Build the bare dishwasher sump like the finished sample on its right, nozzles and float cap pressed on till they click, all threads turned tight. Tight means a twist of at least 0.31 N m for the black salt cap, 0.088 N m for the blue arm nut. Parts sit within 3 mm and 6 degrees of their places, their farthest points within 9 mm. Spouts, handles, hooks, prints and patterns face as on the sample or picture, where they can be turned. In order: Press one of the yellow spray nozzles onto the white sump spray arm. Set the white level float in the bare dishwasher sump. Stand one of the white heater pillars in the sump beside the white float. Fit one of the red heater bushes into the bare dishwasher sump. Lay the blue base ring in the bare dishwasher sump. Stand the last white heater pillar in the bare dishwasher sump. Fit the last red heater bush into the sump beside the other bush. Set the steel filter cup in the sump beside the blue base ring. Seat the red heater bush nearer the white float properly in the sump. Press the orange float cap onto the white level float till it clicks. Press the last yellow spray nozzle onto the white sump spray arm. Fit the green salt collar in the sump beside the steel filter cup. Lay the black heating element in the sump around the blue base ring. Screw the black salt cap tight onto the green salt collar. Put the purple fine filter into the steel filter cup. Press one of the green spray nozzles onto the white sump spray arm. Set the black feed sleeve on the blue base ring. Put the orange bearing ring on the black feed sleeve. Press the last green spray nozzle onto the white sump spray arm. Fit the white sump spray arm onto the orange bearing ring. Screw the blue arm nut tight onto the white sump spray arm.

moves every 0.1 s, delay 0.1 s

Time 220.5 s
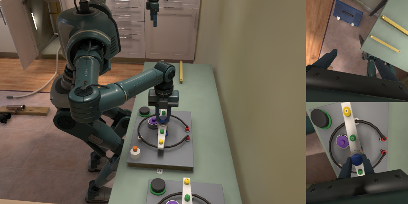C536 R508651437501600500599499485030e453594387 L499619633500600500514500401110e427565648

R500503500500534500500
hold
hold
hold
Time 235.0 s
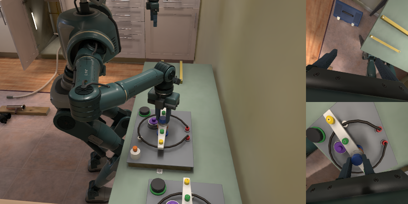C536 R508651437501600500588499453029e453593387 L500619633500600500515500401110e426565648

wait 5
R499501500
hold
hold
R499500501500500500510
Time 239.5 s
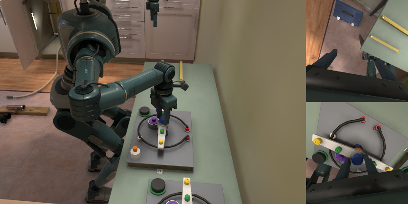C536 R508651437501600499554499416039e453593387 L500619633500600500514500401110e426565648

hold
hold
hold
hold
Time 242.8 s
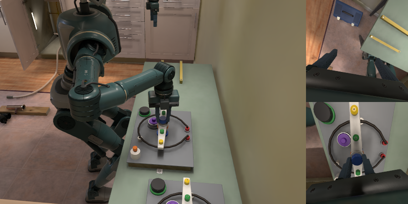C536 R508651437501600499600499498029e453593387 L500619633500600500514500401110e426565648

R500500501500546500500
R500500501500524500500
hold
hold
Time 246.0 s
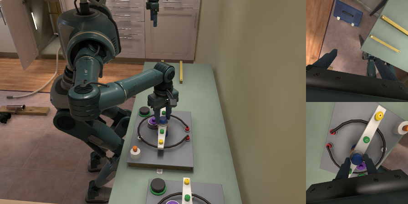C536 R508651437501600500423501437039e453592387 L500619633500600500514500401110e426566648

R500500500499442500500
R500500500500442501500
R500500500500442501500
R500500500500442500500
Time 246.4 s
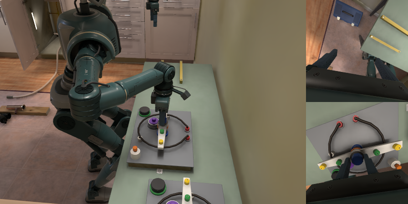C536 R508651437501600499495499400039e453593387 L500619633500600500514500401110e426566648

R500500500500446500500
R500500500500465500500
R500500500500486500500
hold
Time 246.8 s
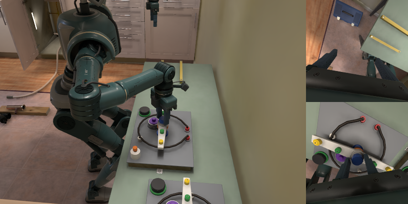C536 R508651437501600499554499416039e453592387 L500619633500600500514500401110e426566648

R500500500500500500482
hold
hold
hold
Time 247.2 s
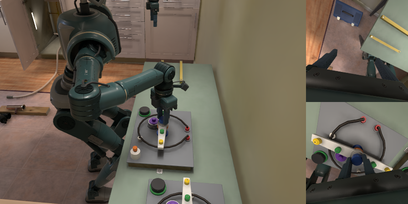C536 R509651437501600499555499416030e453592387 L500619633500600500514500401110e426566648

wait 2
R499500501500523500500
R499500501500546500500
R499500501500558500500
R499500501500558500500
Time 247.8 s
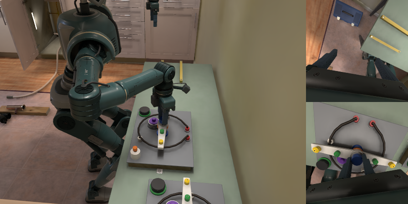C536 R509651437501600499527499404029e453592387 L500619633500600500515500401110e426566648

R499500501500558500500
R499500501500559500500
R499500501500559500500
R499500501500559500500
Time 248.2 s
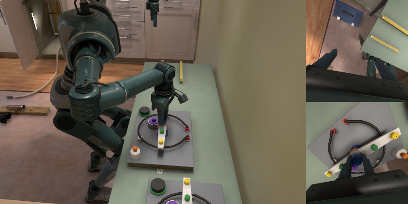C536 R509651437501600499447500415029e453592387 L500619633500600500514500401110e426566648

R499500501500559500500
R499500501500559500500
R499500501500558500500
R500500501500558500500
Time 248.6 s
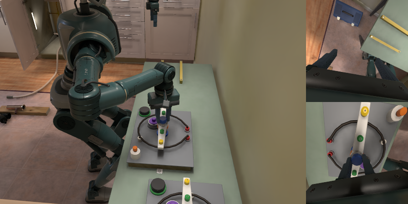C536 R508651437501600499402501482029e453592387 L500619633500600500514500401110e426566648

R500500501500559500500
R500500501500559500500
R500500501500559500500
R500500501500559500500
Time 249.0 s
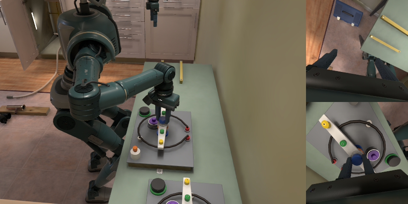C536 R508651437501600500420501560029e453592387 L499619633500600500514500401110e426566648

R500500501500559500500
R500500501499559500500
R500500501499558500500
R500500501500558500500
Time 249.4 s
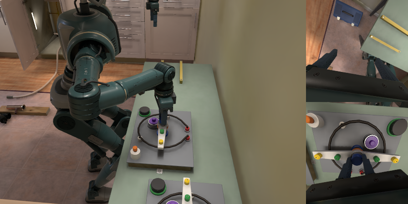C536 R508652437501600500491500600029e453592387 L500619633500600500514500401110e426566648

R500500501500559500500
R500500501499559500500
R500500501500559500500
R500500501500558500500
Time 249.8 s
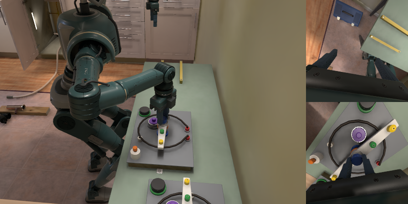C536 R508652437501600500567500574029e453592387 L500619633500600500515500401110e426566648

R500500501500559500500
R500500500500482500500
hold
hold
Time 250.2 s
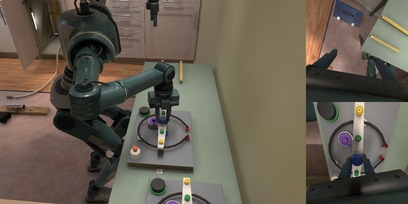C536 R508652437501600500596499529030e453591387 L500619633500600500515500401110e426566648

hold
hold
R501500499500515500500
R501500499500528500490
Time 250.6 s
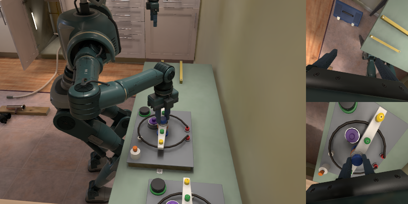C536 R508652437501600500583499556029e453591387 L499619633500600500515500401110e426566648

R501500499500532500500
R500500499500527500500
R500500499500516500500
hold
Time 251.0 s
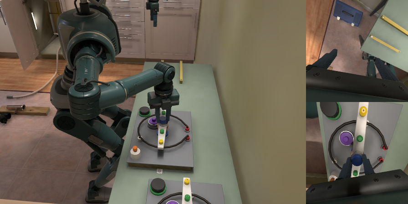C536 R508652437501600500598499521029e453591387 L499619633500600500515500401110e426566648

R500500499500502500500
hold
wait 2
R500500499500506500500
R500500499500511500500
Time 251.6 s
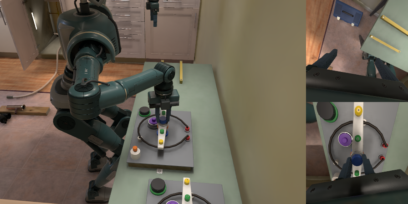C536 R508652437501600500599499516029e453591387 L500619633500600500515500401110e426566648

R500500499500513500500
R500500500500511500500
R500500500500507500500
hold
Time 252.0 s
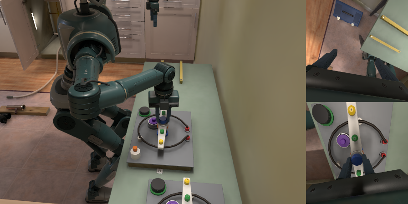C536 R509652437501600500600499503029e453591387 L500619633500600500514500401110e426566648

hold
R500500500500502500511
hold
hold
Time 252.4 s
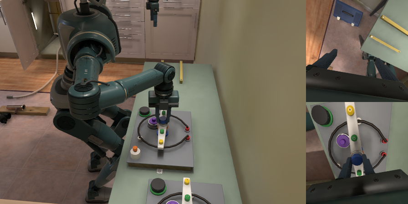C536 R508652437501600500600499501034e453591387 L500619633500600500514500401110e426566648

hold
hold
hold
R500491500
R500480500
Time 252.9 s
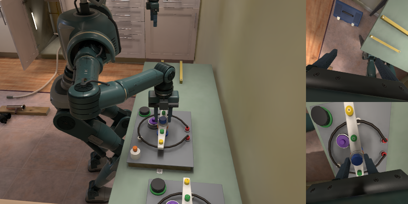C536 R508652437501600500600499500040e453591387 L500619633500600500515500401110e426566648

R500465500
R500455501500500500540
R500449501
R500451500500499501500
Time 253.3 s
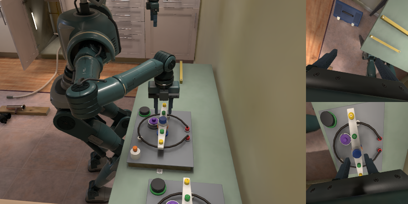C536 R508639437502600500600498500045e453591387 L500619633500600500515500401110e426566648

R500462500
R500475500
R500488500
R500496500
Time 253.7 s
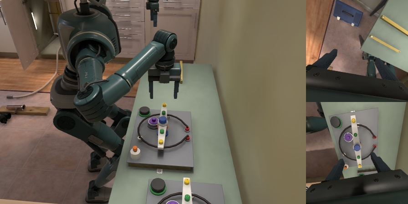C536 R508622437501600500600499500080e458595388 L500619633500600500514500401110e426566648

hold
hold
hold
hold
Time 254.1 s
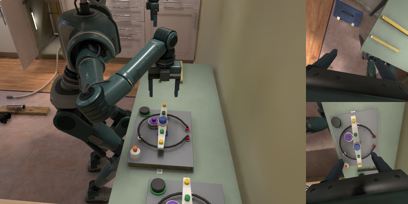C536 R508621437501600500600499500080e459595388 L500619633500600500514500401110e426566648

hold
hold
hold
hold
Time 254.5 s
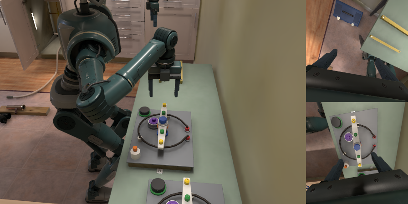C536 R508621437501600500600499500080e459595388 L500619633500600500514500401110e426566648

hold
hold
hold
hold
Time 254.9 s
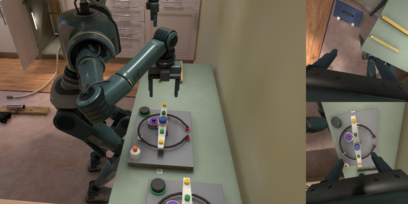C536 R508621437501600500600499500080e459595388 L500619633500600500515500401110e426566648

done
